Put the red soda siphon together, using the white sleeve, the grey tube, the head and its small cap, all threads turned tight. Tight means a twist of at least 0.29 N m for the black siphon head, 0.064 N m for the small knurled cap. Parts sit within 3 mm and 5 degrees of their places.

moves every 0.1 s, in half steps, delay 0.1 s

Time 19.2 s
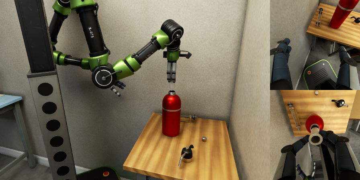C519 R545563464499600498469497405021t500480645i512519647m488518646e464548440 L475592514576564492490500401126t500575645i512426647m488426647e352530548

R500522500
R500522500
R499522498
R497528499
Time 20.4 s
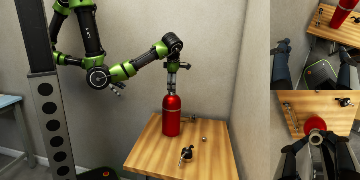C519 R545574464499600498469497405021t500480645i512519646m488518646e460548440 L475591514576564492490500401126t500575645i512426647m488426647e352530548

Ri500495499
R500500500t500502500i500498500m500499500
Rt500499500i500501500m500501500
R500496500t500498500i500502500m500502500
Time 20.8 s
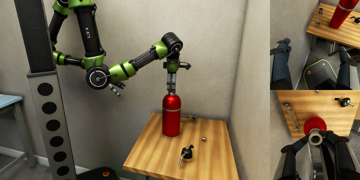C519 R544574464499600497469497405022t500480646i512519647m488518646e459548440 L474592514576564492490500401126t500575645i512426647m488426647e352530548

R502474499t500497500i500504500m500504500
R511452504500500496500t500496500i500505500m500505500
R547446519498498483500t500492500i500508500m500509500
R586464541496494473500
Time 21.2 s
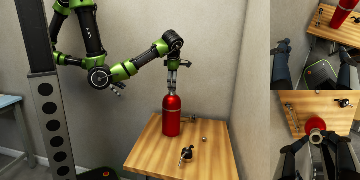C519 R546570464500600497469498405030t500476646i512523647m488522646e461548440 L475592514576564492490500401126t500575645i512426647m488426647e352530548

R612510561494494478500m500505500
R616560575493496495500m500502500
R602604582496498511500
R583634580499496521500
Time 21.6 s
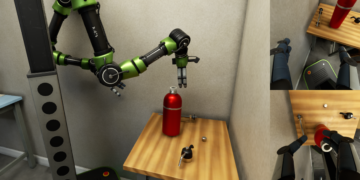C519 R562573473509599494471497404041t500470646i512529647m488529647e471547443 L474591514576564492490500401126t500575645i512426647m488426647e352530548

R559652576502494519500
R538660570507494514500
R520662568510496506500
R509658565512500501500
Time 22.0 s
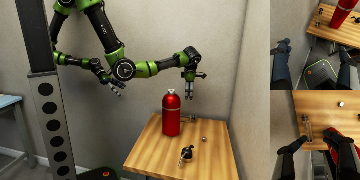C519 R573599487498600496474495403042t500470646i512529647m488529647e486542449 L475592514576564492490500401126t500575645i512426647m488426647e352530548

R502634555509502496500
R499604543506504495500
R496564524505504496500
hold
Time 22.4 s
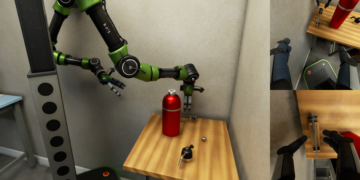C519 R574617494499600499473499404042t500470646i512529647m488529647e490540451 L475592514576564492490500401126t500575645i512426647m488426647e352530548

hold
hold
R497500499
hold
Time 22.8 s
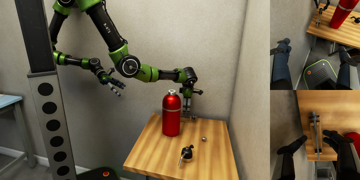C519 R573619495500600500472500404042t500470646i512529647m488529647e490540451 L475592514576564492490500401126t500575645i512426647m488426647e352530548

R498506501t500505500i500495500m500495500
R497518499
R497532499499498498500t500505500i500495500m500495500
R496542497t500505500i500495500m500495500
R496544495499496498500t500504500i500495500m500495500
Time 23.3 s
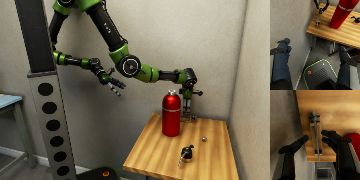C519 R573622495500600500473500404032t500475646i512524647m488525647e491539452 L475592514576564492490500401126t500575645i512426647m488426647e352530548

R496542495i500498500m500499500
R496532495t500506498i500496499m500496499
Rt500502500i500499500m500499500
R497508499t500500501m500498500
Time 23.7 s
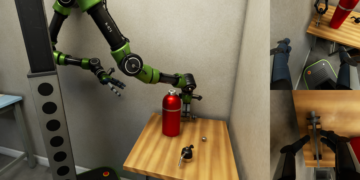C519 R573628495500600500474500403025t500479645i512521646m488522646e493539453 L475592514576564492490500401126t500575645i512426647m488426647e352530548

Rt500498501
hold
hold
hold
R499498498
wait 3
Rt500505500i500496500m500496500
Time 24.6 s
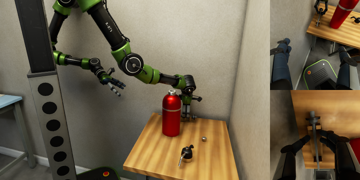C519 R573630495500600500474500403024t500479646i512520647m488520646e493538453 L475592514576564492490500401126t500575645i512426647m488426647e352530548

Ri500495500
Rt500505500i500495500m500495500
Rt500506500i500495500m500495500
Rt500505500i500495500m500495500
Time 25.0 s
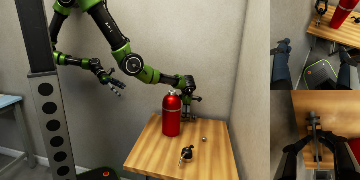C519 R573630495500600500474500403013t500485646i512515647m488515646e493538453 L475592514576564492490500401126t500575645i512426647m488426647e352530548

Rt500506500i500495500m500495500
Rt500506500i500495500m500495500
Rt500506500i500495500m500495500
Rt500503498i500498499m500498499
